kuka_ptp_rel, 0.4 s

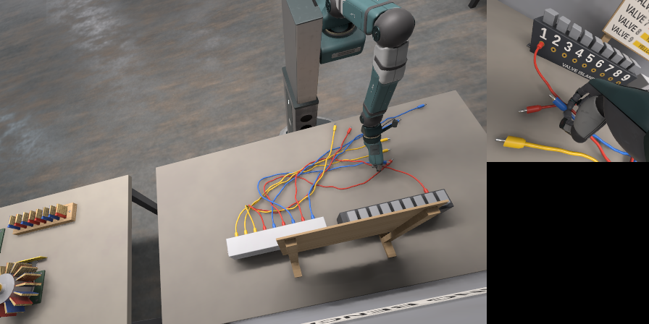R joints 87 63 115 -31 21, 110 -471 857, 21 5 -98, -24 -97 -10, 0, tips 18 42 106, 19 57 107, 7 45 63. Torso joints 817. Base. Camera -331 -909 2004, -9 45 -89, 97 -16 -18

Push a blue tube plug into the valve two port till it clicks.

PTP_REL {A1 -1.48, A2 -3.10, A3 -1.02, A4 9.85, A5 15.65}
